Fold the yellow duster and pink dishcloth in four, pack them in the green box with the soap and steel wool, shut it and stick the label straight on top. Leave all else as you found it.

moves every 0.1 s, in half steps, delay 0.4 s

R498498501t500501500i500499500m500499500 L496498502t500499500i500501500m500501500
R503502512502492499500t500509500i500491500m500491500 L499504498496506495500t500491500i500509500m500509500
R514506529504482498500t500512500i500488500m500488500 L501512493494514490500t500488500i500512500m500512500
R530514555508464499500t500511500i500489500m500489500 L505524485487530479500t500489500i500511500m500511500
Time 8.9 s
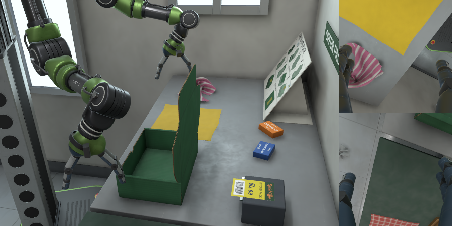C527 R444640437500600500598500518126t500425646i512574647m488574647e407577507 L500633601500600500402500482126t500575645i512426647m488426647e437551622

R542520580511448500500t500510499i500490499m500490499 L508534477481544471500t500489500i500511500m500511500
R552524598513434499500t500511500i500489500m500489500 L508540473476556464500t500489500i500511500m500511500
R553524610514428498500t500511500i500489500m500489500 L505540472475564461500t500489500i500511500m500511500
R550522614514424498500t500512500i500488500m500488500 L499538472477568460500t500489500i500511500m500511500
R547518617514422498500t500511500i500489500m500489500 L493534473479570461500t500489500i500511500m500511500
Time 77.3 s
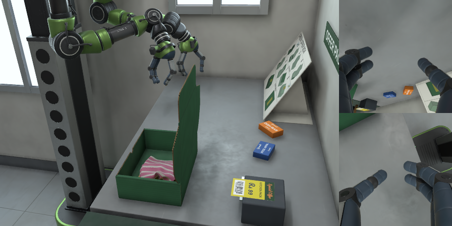C527 R486628573484595473415500552026t500478645i512521647m488522647e406581555 L521641629513595472590500543071t500545646i512456646m488457647e419579672

B528489500
B538486501
B546483501
B553480501
B557478501
B558478501
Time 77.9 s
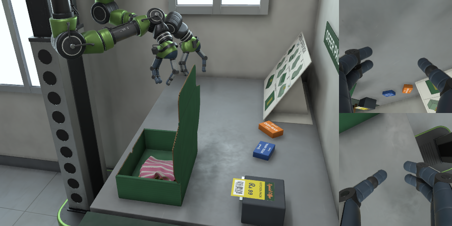C527 R492628570484595473415501552026t500478645i512521647m488522647e415581549 L526640625514595471590500543071t500545646i512456646m488457647e428579666

B556479501
B553480501
B547482500
B539485500
B530489500
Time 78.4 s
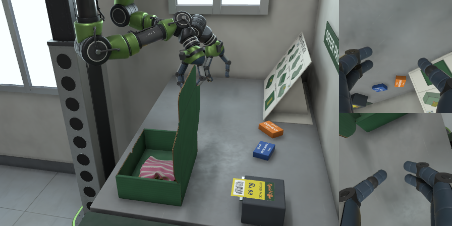C527 R519628551484595473415500552026t500478645i512521647m488522647e440581531 L553641607513595472590500543071t500545646i512456646m488457647e453579648

B519493501
hold
hold
L494498502 B500500500
L496508484501498497500
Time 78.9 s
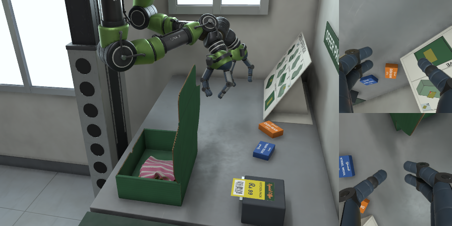C527 R538629538484595474415500552026t500478645i512521647m488522647e457581519 L572641593513595472590500544071t500545646i512456646m488457647e469579637

L499524461500498496500
L497540430493500494500
L492548408482504493500
L485554391476508489500
L481554382472510486500
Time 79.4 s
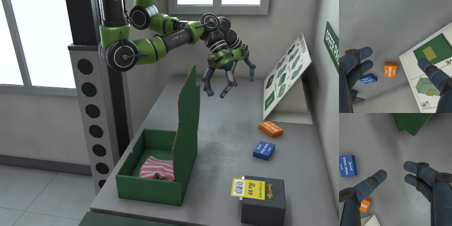C527 R537628538484595473414500552026t500478645i512521647m488522647e457581519 L571642592515595472590499544071t500545646i512456646m488457647e471579637

L482538375468516490500
L496520372466520497500
L534506384479518507500
L574502402497510512500
L600498428521496513500
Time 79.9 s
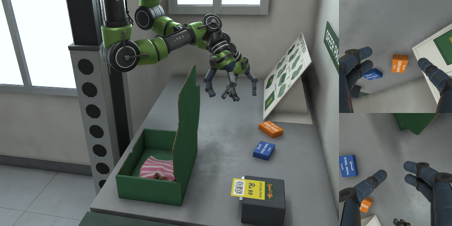C527 R538628538484595473414500552026t500478645i512521647m488522647e457581519 L570652572519590460591498541071t500545646i512456646m488457647e477580637

L603496446535486511500
L585492464539482505500
L562492476533484501500
L532492489522488500500
L514494496
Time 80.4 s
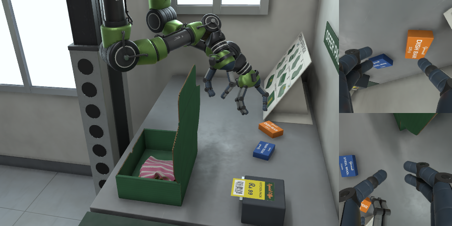C527 R538628538484595473414500552026t500478645i512521647m488522647e457581519 L580654551512588454594505535071t500545646i512456646m488457647e496580622

hold
hold
hold
hold
L499516498
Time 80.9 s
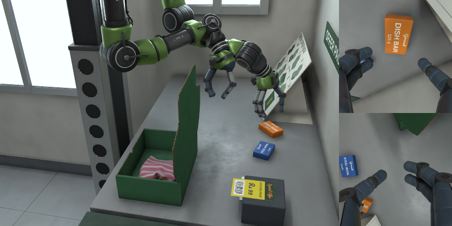C527 R538628538484595473414500552026t500478645i512521647m488522647e457581519 L591653548514595472590500544071t500545646i512456646m488457647e506578612

L497532497
L497550497500502500500
L495558498
L497560497
L497558499
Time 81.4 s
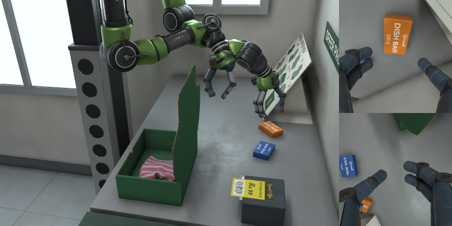C527 R538628538484595473414500552026t500478645i512521647m488522647e457581519 L591655547514595472590500544071t500545646i512456646m488457647e506578611

L497552499
L498542501
L498528501
hold
hold
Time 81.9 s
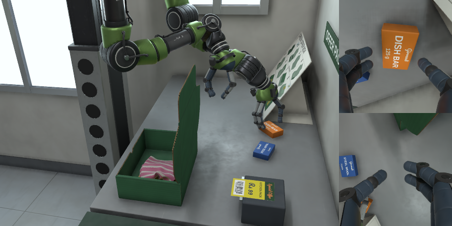C527 R538628538484595473414500552026t500478645i512521647m488522647e457581519 L591667547514595472590500543071t500545646i512456646m488457647e510576607

hold
hold
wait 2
L497498503
hold
hold
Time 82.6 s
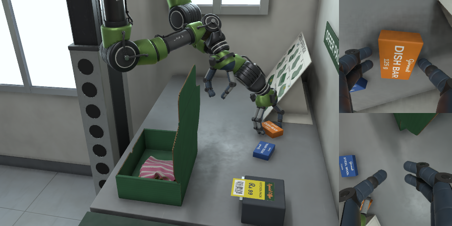C527 R538628538484595473414500552026t500478645i512521647m488522647e457581519 L591671547514595472590500543071t500545646i512456646m488457647e512575606

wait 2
Lt500495500i500505500m500505500
hold
Lt500495500i500505500m500505500
Lt500495500i500505500m500505500
Lt500495500i500505500m500505500
Lt500495500i500505500m500505500
Lt500495500i500505500m500505500
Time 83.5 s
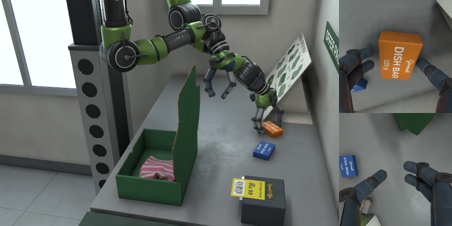C527 R538628538484595473414500552026t500478645i512521647m488522647e457581519 L590671547514595472590500543063t500540646i512461646m488461647e512575606

Lt500501500i500505500m500505500
Lt500502500i500505500m500505500
Lt500499500i500500501m500501500
Lt500488498i500506499m500506499
Lt500478495i500513497m500513497
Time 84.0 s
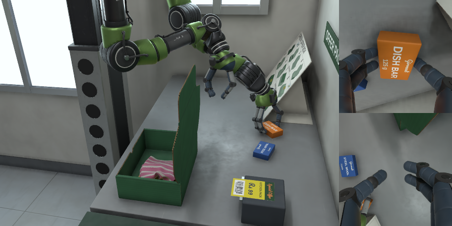C527 R538628538484595473414500552026t500478645i512521647m488522647e457581519 L590671547514595472590500543051t500535646i512467647m488467647e512575606

Lt500473491i500520494m500520494
Lt500476492
Lt500475492i500521494m500522494
Lt500476493
hold
